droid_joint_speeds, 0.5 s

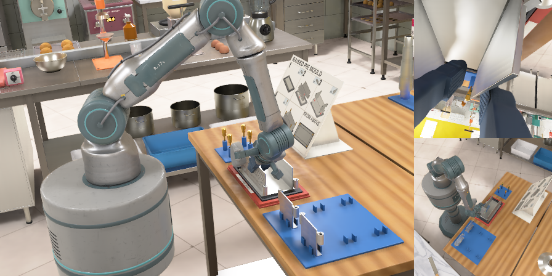R joints 26 47 120 -116 -53 16, 468 -13 64, 13 74 -66, -99 17 0, 24. Torso joints 287. Camera -304 -1357 830, 39 84 -39, 89 -45 -8

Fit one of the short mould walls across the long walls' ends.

[0.03, -0.25, 0.08, -0.14, -0.09, 0.18, 0.73, 0.000]
